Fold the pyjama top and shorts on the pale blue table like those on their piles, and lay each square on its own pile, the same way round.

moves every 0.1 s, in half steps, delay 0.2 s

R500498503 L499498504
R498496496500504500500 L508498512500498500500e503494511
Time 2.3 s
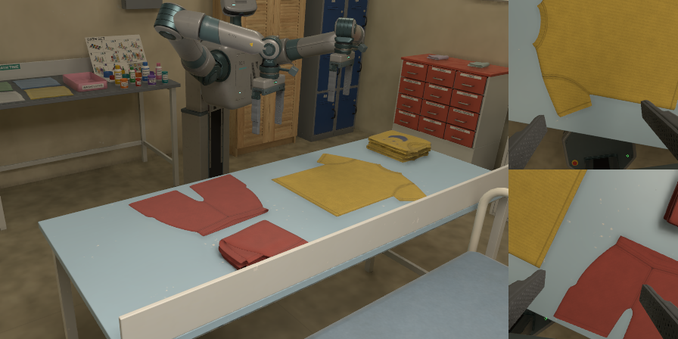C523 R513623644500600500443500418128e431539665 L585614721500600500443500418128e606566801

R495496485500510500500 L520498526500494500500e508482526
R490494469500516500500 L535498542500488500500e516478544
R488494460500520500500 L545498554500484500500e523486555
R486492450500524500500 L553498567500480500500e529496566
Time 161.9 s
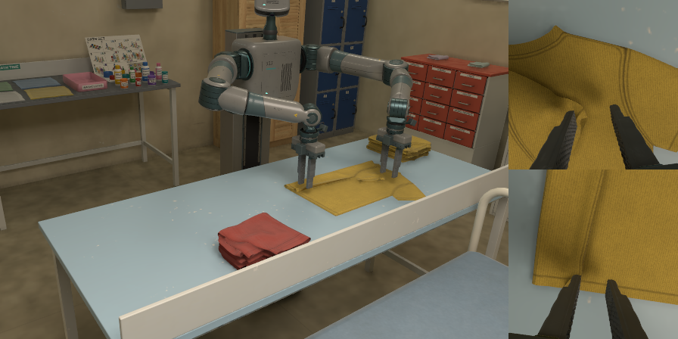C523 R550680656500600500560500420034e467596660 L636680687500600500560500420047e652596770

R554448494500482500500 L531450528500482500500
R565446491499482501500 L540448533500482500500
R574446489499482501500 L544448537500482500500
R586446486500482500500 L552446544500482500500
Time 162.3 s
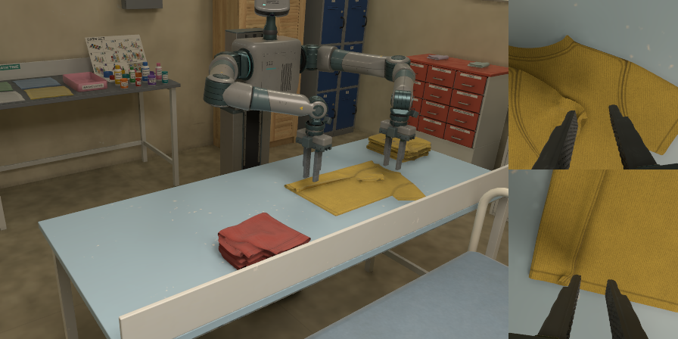C523 R556673655500600500568500426034e471593660 L639672690500600499568500426044e655591773

R594446485500482500500 L556444548500482500497
R604442483499482499500 L564444552500482500500
R612440480499482499500e623470528 L568442556500482500500
R621438480499482499500e634472537 L572440560500482500500e527470557
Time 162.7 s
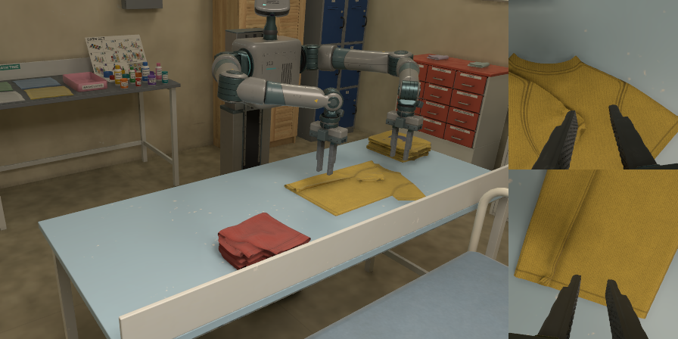C523 R568665652500600501574501433034e484590661 L647664695500600499574499433044e659587780

R621442480499484499500 L572442560500484500500
R590454487499488499500 L555456547500488500500
R552474493 L530474527
hold
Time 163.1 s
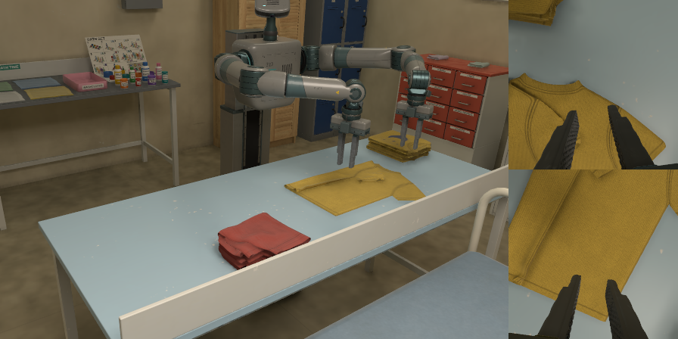C523 R586655648500600501580501441034e503585665 L658656704500600499581499441041e664582790

L500494503
hold
hold
B501501499
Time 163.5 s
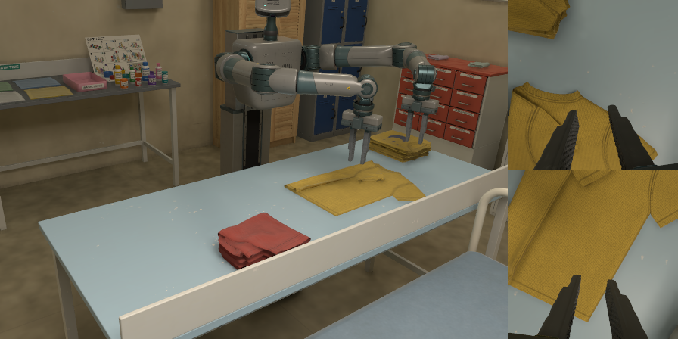C523 R593652647500600500582500443034e510584668 L662653707500600499582500443041e665581793

B505507491
B513517475
B522529457
B530538443
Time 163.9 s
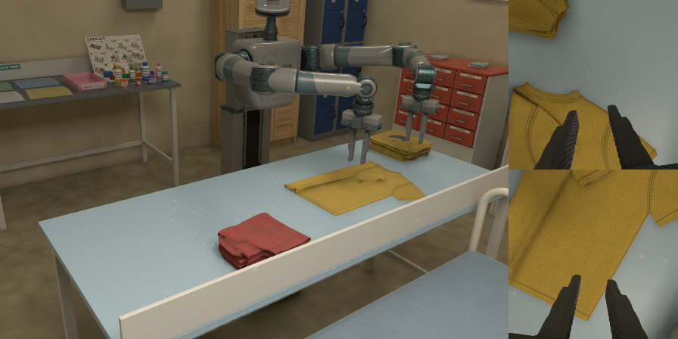C523 R593652647500600500582500442034e510584668 L662652706500600499582499443041e666581792

B535544435
B537546432
B535544435
B529537443
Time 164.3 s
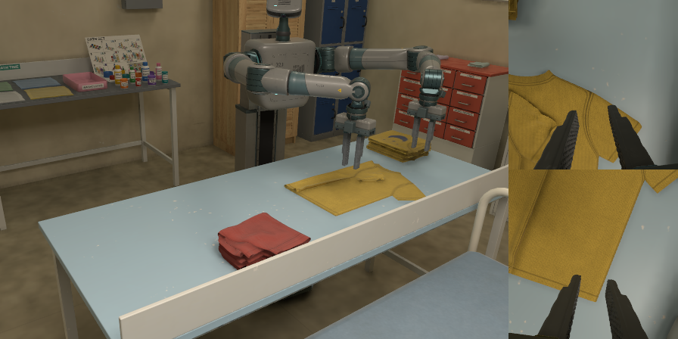C523 R585653634500600500572500431034e506585668 L662653683500600499572500431041e679581767

B521528457
B512516475
hold
hold
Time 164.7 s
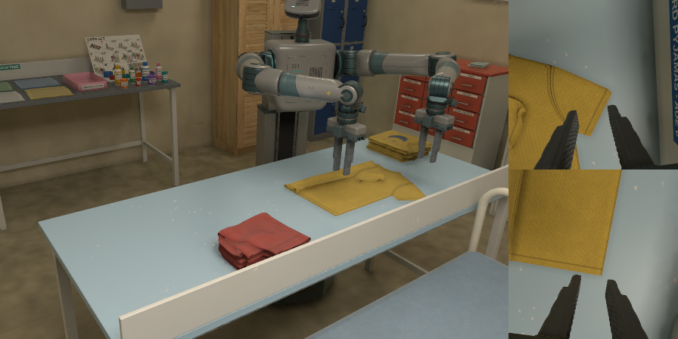C523 R575653623500600500560500420034e501584669 L659653658500600500560500420041e689581739

hold
hold
hold
hold
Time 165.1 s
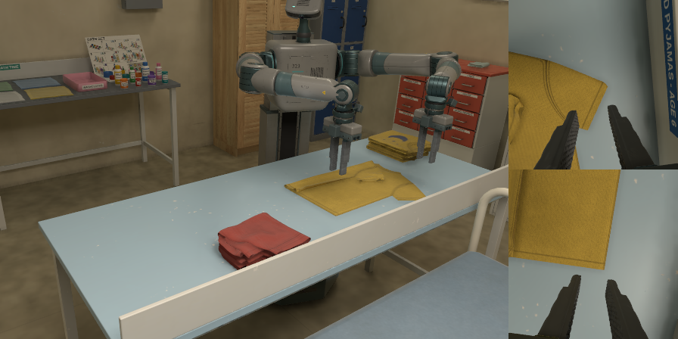C523 R572652623500600500558500419034e500584670 L657652656500600499559499419041e689581736

hold
hold
hold
hold
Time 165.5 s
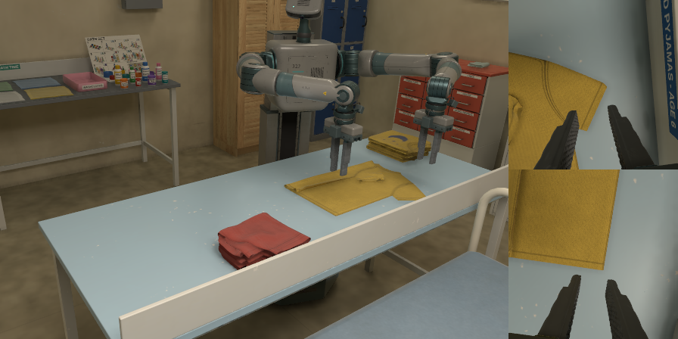C523 R573653622500600500559500419034e501584670 L658653656500600499559500419041e689581736

hold
R499514501 L499514501
R500532503 L499530504
R500552503 L499552504
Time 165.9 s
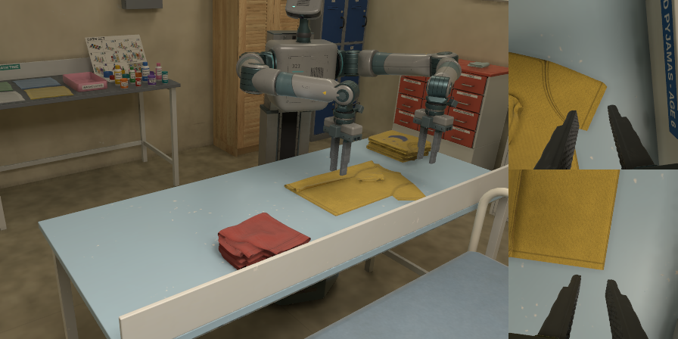C523 R573653622500600500559500419034e501584670 L657653656500600499559500419041e689581736

R500566503 L500564503
R503578503 L500576503
R501586501 L502584504
R501590501e517552499 L502588504500500500500
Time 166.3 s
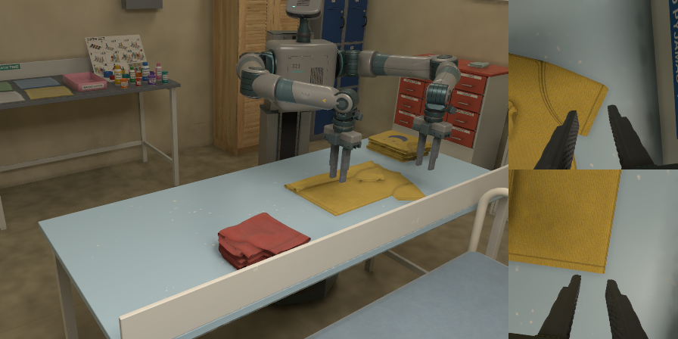C523 R573660622500600500558500419034e501588669 L658660656500600499559500419041e690584736

R501590501e518552500 L500590506
R503588503e520546502 L500588506
R502582504e520548502 L500580506
R502572504 L500572506
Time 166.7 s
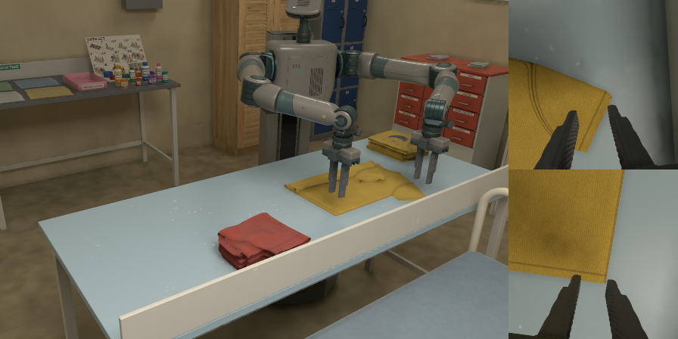C523 R573674622500600500558500419034e502596669 L658674657500600500559500419041e690592735

R500560503 L500558503
R500538503 L500540503
R499520501
R499506501
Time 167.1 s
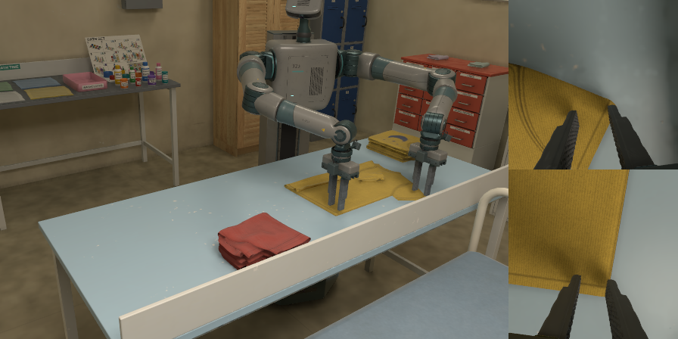C523 R574686623500600500559500419034e504602670 L658686657500600500559500419041e689598735

hold
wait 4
L496496502
hold
hold
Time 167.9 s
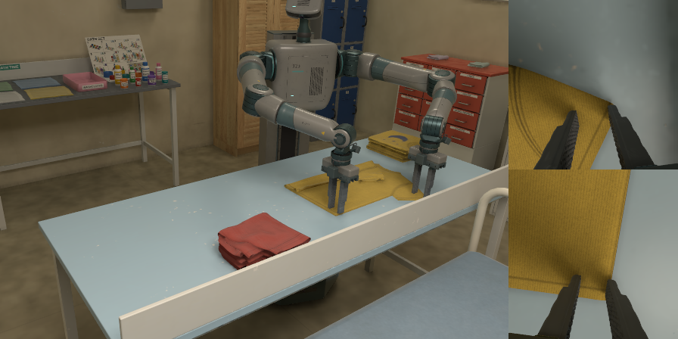C523 R574688623500600500559500419034e504604670 L658688657500600500559500419041e689599735

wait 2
R499500501 L499500501
R499502501 L499502501
R499506501 L499506501
R497508503 L500508503
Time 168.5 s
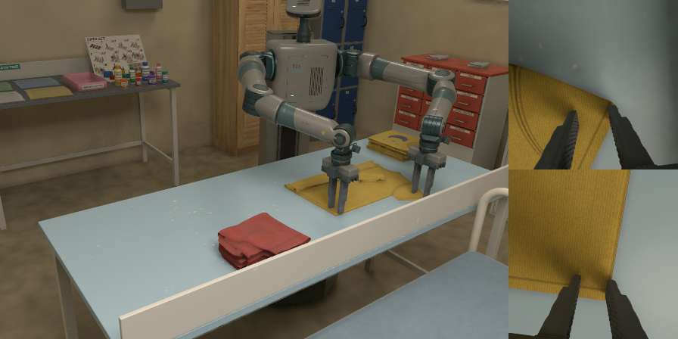C523 R574688622500600500559500419034e504604670 L658687657500600500559500419041e689599735

R497510503 L500508503
R497510503 L499508501
R499510501 L499508501
R499510501500500500503 L499508501
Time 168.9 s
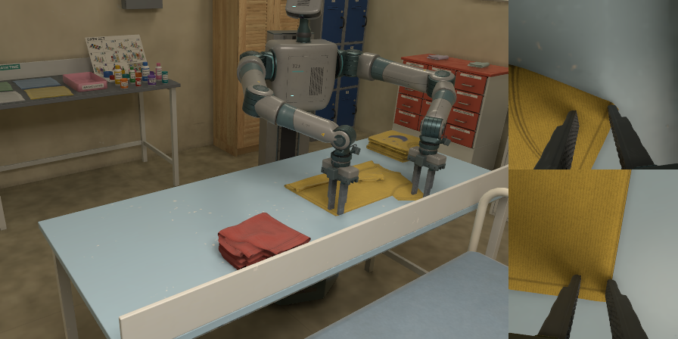C523 R574689623500600500559500419034e504605670 L658689657500600500559500419041e689600735

R499512501500500500503
R497510503500500500503
R497510503500500500497
R497508503
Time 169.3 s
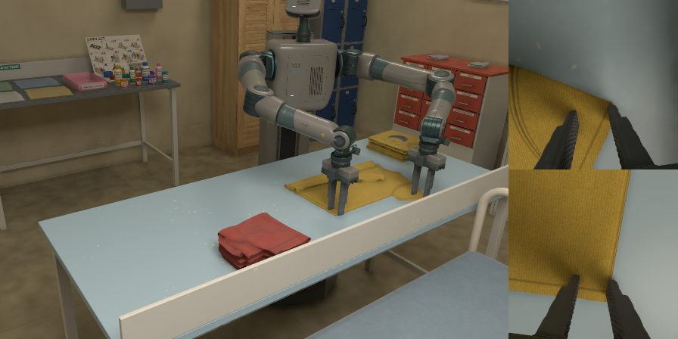C523 R574689622500600500558500419037e505605670 L658689657500600499559500419041e689600734

hold
L499506504
L497506506501500499496
R497508503 L496506507
R496508504500500500497 L496506507501500499497
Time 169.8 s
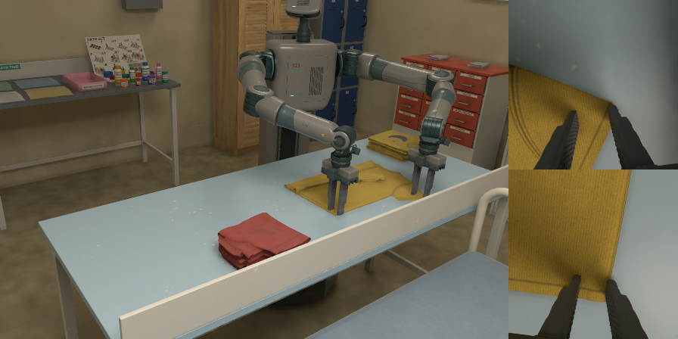C523 R574689623500600500558500419034e505605670 L658689657500600499559500419041e688600734

R495508506500500500496 L495506509
R495506509 L495506509500500500496
L495506509
R495508509500498500497 L495506509501500501497
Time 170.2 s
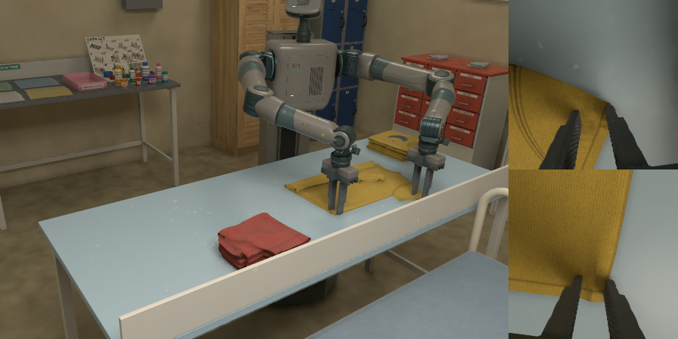C523 R574689623500600500558500419030e505605670 L658689657500600500559499419034e689600734

R493508507 L495506509
R493508507500500500496 L495506509501500501497
R493508507
R493508507500500500497 L495506509501500499496
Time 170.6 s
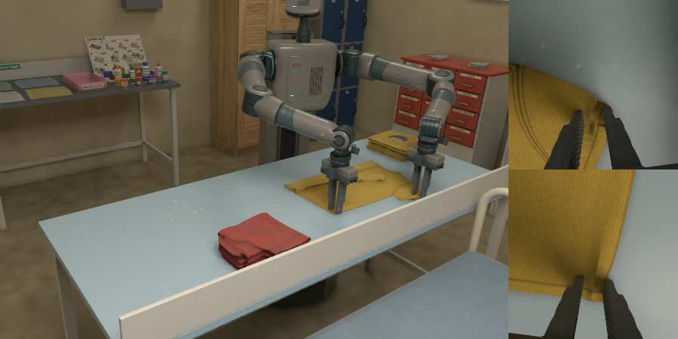C523 R573689623500600500559500419026e504605670 L657689658500600499559500419027e689600735

R493508507
R493508507500500500497 L493506507501500499497
R493508507 L493506507
R493508507500500500496 L493506507500500500496
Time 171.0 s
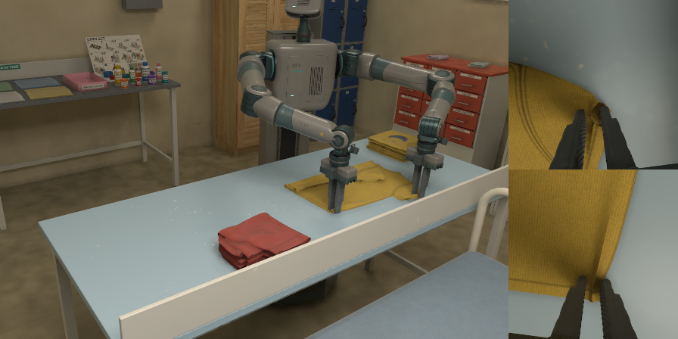C523 R573689624500600500559500419019e503605670 L657689659500600500559500419020e689600735

R495508509 L495506509
R495508509500500500497 L495506509501500501497
R495508509 L495506509
R493508507500500500495 L495506509501500501495
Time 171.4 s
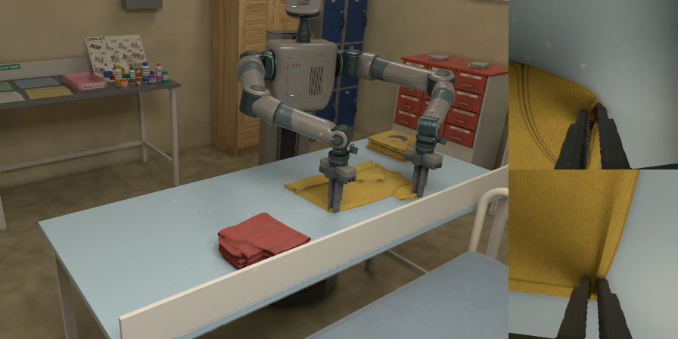C523 R572689625500600500559500419012e502605670 L656689659500600499559499419013e690600735

R495508506500500500495 L496506507500500500495
hold
hold
hold
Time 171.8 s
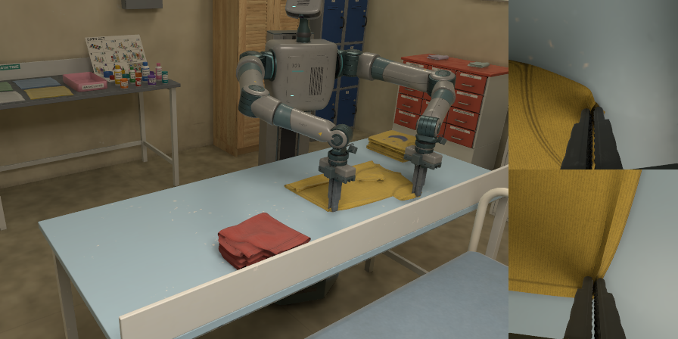C523 R572689625500600500558500419004e501605670 L656689660500600499559500419004e690600736

L497506503503500500490
hold
hold
hold
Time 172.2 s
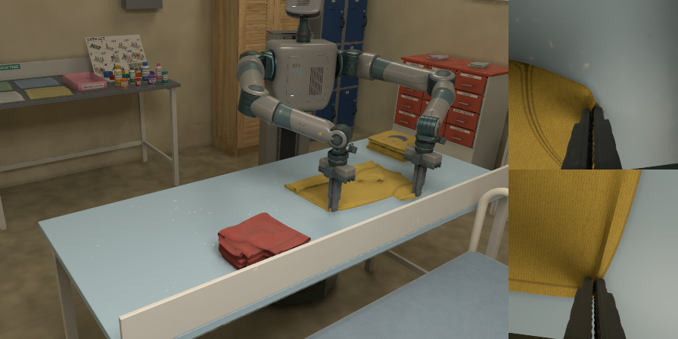C523 R572689625500600500558499419004e500605670 L656689660500600499559499419004e690600736

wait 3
R496506504 L499500504500500500500
R496504504 L497494506
R496500504 L496484507
R495496506499498499500 L493472507499500499500
R493490507497498497500 L491458510497500497500
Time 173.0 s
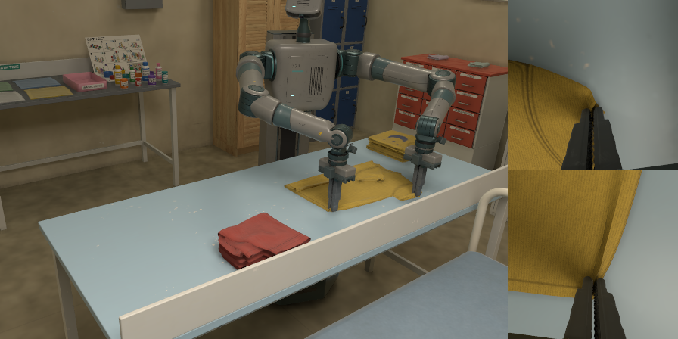C523 R572689626500600500558499419004e500605670 L656689660500600500559500419004e690600736

R493486507496500496500 L488450513496500496500
R495480509494500495500 L485444519496500496500
R493478510491500495500 L484440523493500496500
R492476512490500493500 L479438529493500496500
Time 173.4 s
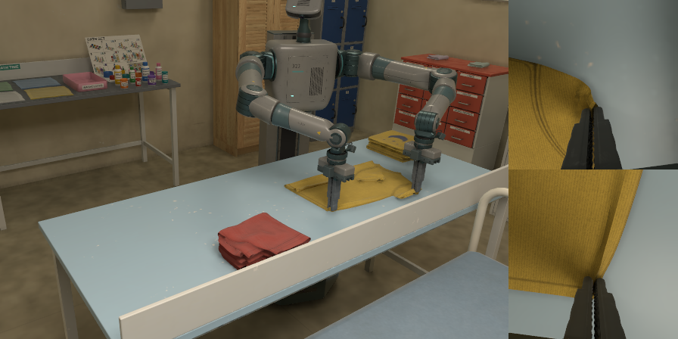C523 R571689626501600499559498419004e498604670 L655684662501600499559498419004e691597737

R489476512488500492500 L474436535491500495500
R488476513487500491500 L468436541493500493500
R487478515488500489500 L466440547491500492500
R487480518488500489500 L463446550491500492500
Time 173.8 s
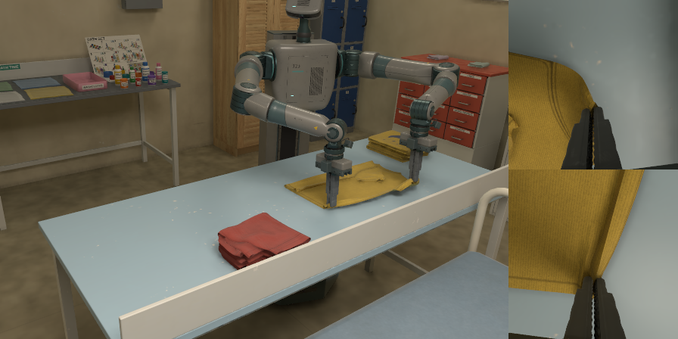C523 R571685627504600494559492419004e492602670 L652675665503600495558494419004e694592740

R485482519488500489500 L460454553491500492500
R486484522485500489500 L458460556490500493500
R486486522485500489500 L455466559488500492500e503476508
R483490522484500488500 L455474562488500492500e502476507
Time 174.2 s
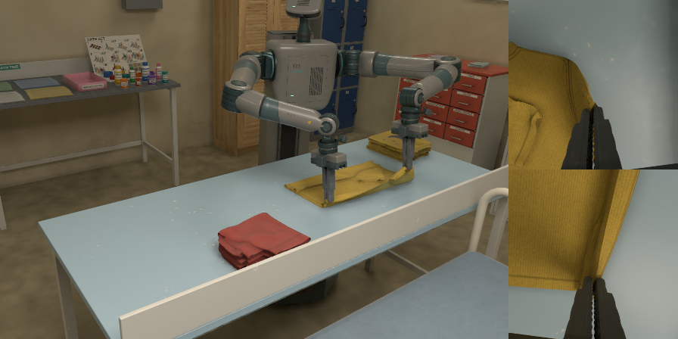C523 R569682630510599487558484420004e484601670 L647666673508599489558487420004e697586744

R483492522485500487500 L454482563490500491500
R483496522485500487500 L454492563490500491500
R484496523485500487500 L454498563490500491500
R483500522484500488500e458506511 L454506563487500491500
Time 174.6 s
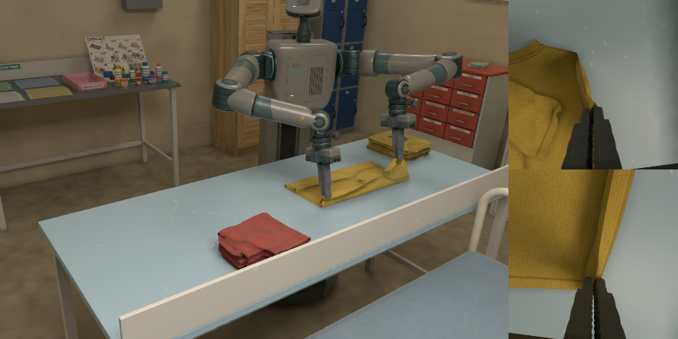C523 R566681633515596478557474422004e476601672 L640662682512598483557479421004e698582746

R484502523484500488500 L455514562487500491500
R486504522482500487500 L456522560487500491500
R487504521482500487500 L458528556487500491500
R487508518482500487500 L460534553487500491500
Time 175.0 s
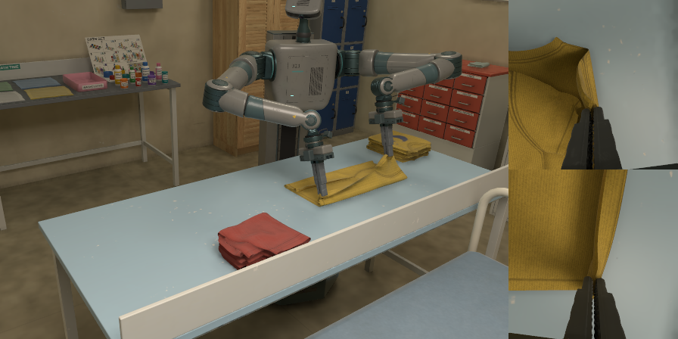C523 R564681636521593470555464425004e468602674 L633663691517596477556471422004e697582744

R488510516482500487500 L464540549487500491500e467532459
R488512516482500487500 L467544546487500491500e464536457
R491512516482500487490 L472546540487500491500e465538458
R494512513482500487500 L475548534487500491500
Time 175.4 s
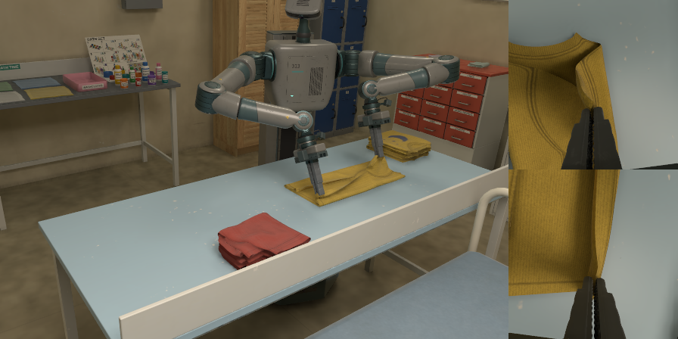C523 R562682639528588462552453428004e461605676 L627668700522593470554463425003e693586739

R495512512484500488500 L479548529490500491500
R495512509485500489500 L484546523490500491500
R496510507485500489500 L488542519491500492500
R496510507487500491500 L489538515490500493500
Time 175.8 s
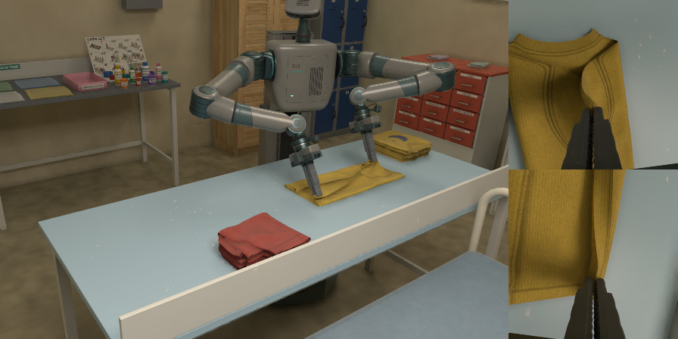C523 R561684641533582454548443433003e456610679 L623675705526589464552455427003e687592733

R497508506488500492500 L493532510491500495500
R499506504491500492500 L495528509493500496500
R500504503 L497522506496500496500
R500502503496500496500 L499514504
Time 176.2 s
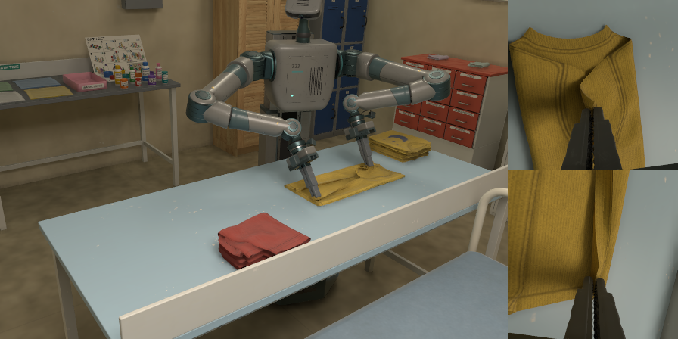C523 R560686642537577448545436437003e453615681 L621682707529586459551450430003e682600729

hold
L500502503499500499500
hold
hold
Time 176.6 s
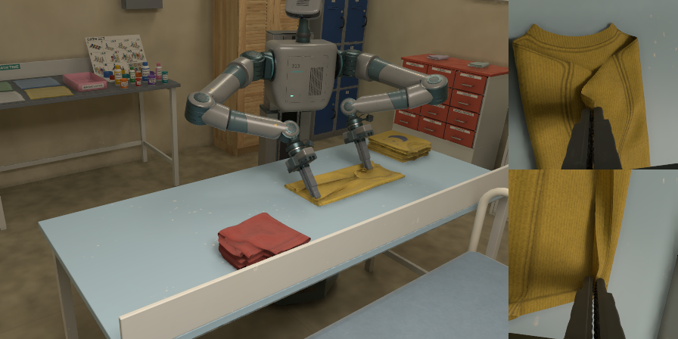C523 R560687642539575446544434439003e451617682 L621685708531585458550448431003e681603728

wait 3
R500500500 L500500503
hold
L503500503
hold
hold
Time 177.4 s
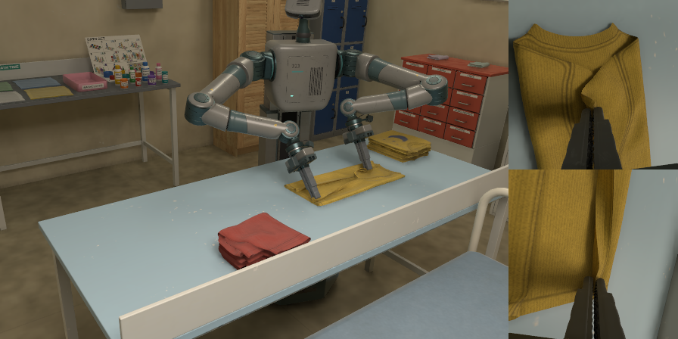C523 R560687642539575446544433439003e451617682 L621685708531585457550447431003e681604727

hold
hold
L499498501
hold
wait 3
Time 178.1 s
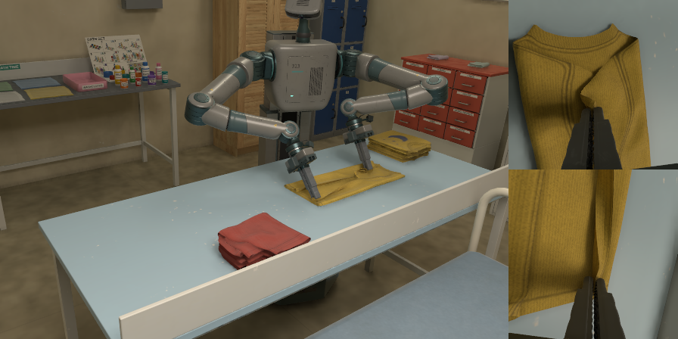C523 R560687642539575446544433439003e451617682 L621685708531585457550447431003e681604728

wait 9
R504492498501500501512 L504494498499500501513
R507486495503500503524 L507490493499500501527
R508482491504500504500 L509488490
R507494493509500508507 L511488488500500500512
R508492491516500515500 L511490488506500505500
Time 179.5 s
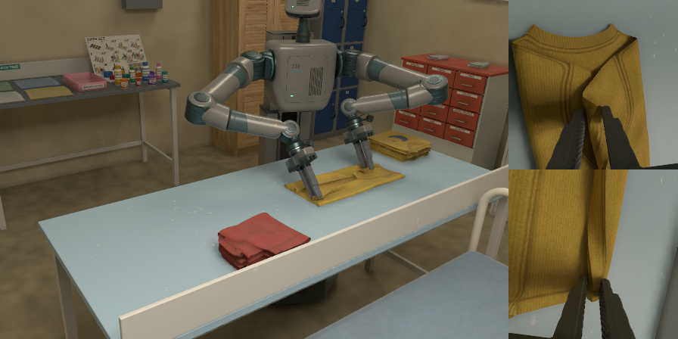C523 R561685641539575446544433439027e452616682 L622684708531585457550447431030e681603728

R507496493525500520500 L511492488515500511504
R505498494534500525500e562440467 L509494490524498519500e545460540
R504498498538500529500 L508498494531500522500
R503500500540500531500 L503502497534500525500
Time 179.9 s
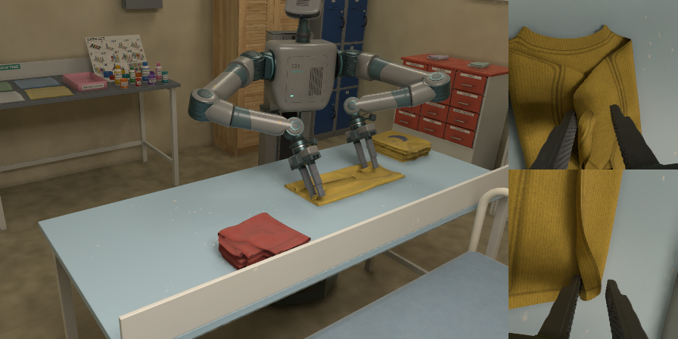C523 R561685639534581452548441435034e456611679 L623683705529587459551450430046e685600730

R503500503541500532500 L500506500535500526500
R502504504543500530500 L499508501536500529500
R500504506541500529500 L499506501536500529500
R500504506538500526500 L499506501531500525500
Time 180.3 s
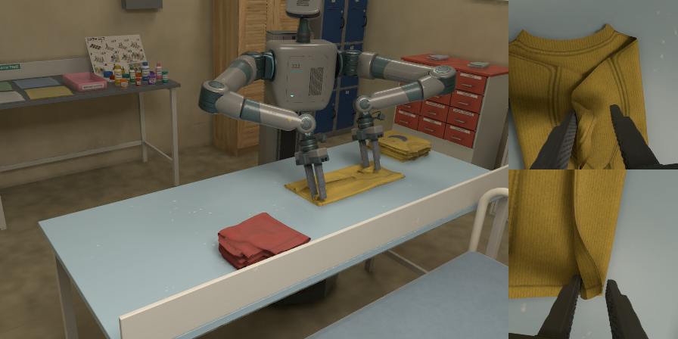C523 R562685639521593470555464425034e466603674 L624684705519595476556469423046e691595737

R500502506532500524500 L497504503525500520500
R497500506525500520500 L493504507519500515500
R495498509519500515500 L489502512513500512500
R493496510 L488500516509500508500
